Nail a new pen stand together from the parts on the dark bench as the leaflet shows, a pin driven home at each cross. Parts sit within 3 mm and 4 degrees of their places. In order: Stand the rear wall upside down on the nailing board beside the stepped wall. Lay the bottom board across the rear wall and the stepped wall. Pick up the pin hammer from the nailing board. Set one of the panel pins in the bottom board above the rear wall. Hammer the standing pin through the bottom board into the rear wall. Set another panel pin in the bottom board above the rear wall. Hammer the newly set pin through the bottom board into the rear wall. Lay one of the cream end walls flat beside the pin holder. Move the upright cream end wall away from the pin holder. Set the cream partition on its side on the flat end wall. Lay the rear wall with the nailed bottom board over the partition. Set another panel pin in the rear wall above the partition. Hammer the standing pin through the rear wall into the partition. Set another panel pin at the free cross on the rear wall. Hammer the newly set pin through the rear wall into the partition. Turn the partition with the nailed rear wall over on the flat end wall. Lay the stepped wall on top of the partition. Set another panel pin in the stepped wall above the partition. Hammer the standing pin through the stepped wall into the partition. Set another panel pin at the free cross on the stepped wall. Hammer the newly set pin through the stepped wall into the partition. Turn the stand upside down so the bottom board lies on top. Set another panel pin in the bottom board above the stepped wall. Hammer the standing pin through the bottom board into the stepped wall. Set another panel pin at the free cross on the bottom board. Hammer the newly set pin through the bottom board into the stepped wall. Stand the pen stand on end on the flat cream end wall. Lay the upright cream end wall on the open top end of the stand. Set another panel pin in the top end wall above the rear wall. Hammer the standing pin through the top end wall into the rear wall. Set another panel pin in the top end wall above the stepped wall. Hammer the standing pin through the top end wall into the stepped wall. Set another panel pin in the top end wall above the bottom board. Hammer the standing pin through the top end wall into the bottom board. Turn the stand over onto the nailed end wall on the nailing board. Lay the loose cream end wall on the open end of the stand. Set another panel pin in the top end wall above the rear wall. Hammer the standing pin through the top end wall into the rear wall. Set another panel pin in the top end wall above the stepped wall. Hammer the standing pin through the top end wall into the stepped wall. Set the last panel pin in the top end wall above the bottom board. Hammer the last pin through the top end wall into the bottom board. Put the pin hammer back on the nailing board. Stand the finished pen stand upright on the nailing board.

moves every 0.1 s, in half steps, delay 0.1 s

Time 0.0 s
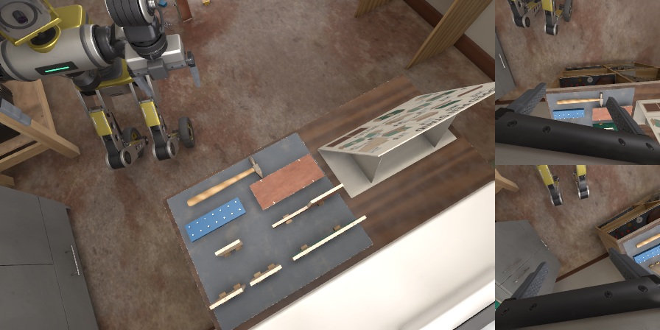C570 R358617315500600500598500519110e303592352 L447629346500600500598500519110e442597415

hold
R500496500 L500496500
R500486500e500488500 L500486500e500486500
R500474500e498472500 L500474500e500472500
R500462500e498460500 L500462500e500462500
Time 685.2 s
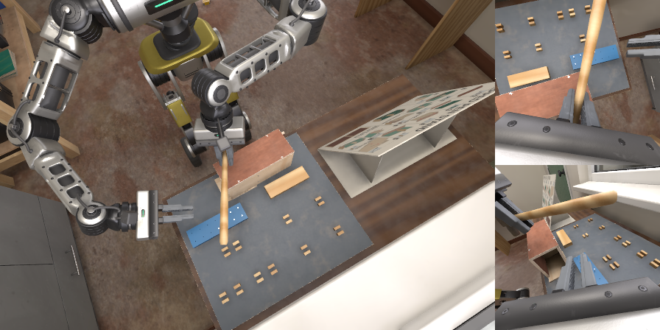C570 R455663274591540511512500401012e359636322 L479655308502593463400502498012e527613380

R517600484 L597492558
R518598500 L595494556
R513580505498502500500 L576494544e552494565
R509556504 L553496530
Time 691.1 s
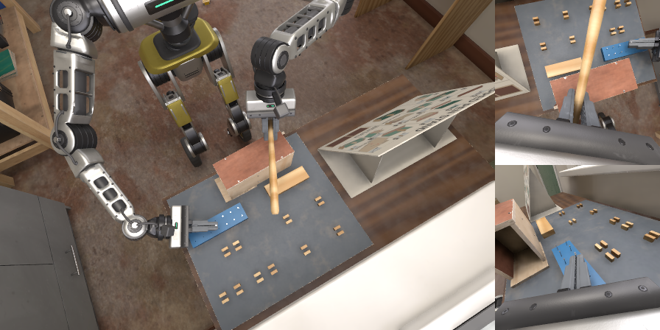C570 R466688271591541507508500400001e375648323 L506653323502593463400501498012e547613401

R501404506500492502500
R506396517500490500500
R517414542500488500500
R532442565500488500500
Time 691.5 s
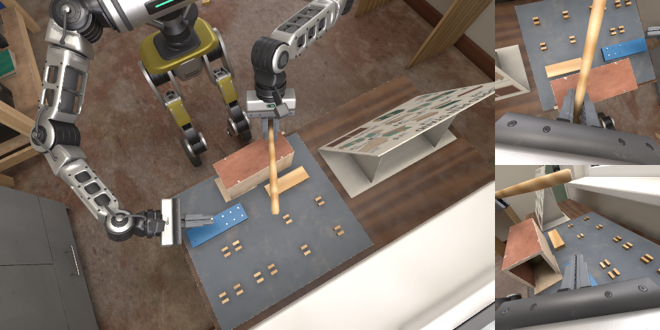C570 R467668274590541512514500401001e370639320 L506653323502593463400501498012e547613401

R541472580500490500500
R541492583500492500500e488494502
R541502583500492500500e496498501
R543502583500494498500e502500500
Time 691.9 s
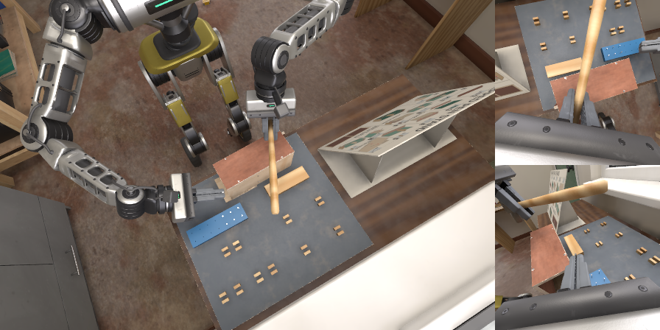C570 R476663290589542519521500402001e367636320 L506653323502593463400501498012e547613401

R543504583500494498500
R541502583502492500500
R541502583502492500500
R543502583500492500500
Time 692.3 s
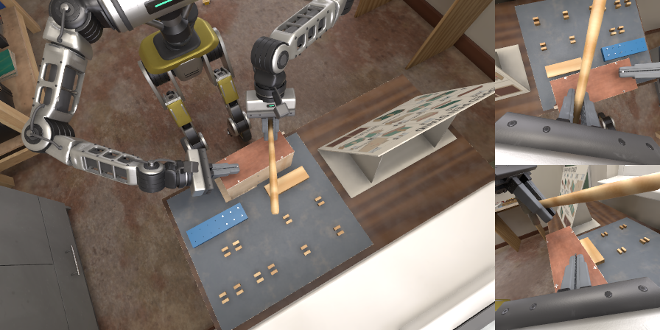C570 R485663308588541523525500403001e368636319 L506653323502593463400501498012e547613401

R541504583500494500500
R541502581500494500500
R534502569500494500500
R524500550500494500500
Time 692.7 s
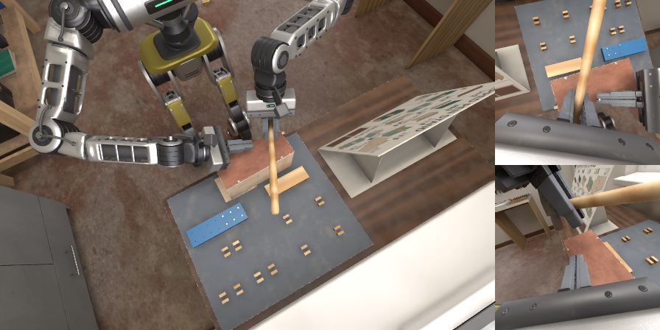C570 R494664326587541527530500405001e374636318 L506653323502593463400501498012e547613401

R512500528
R504500509
hold
hold
hold
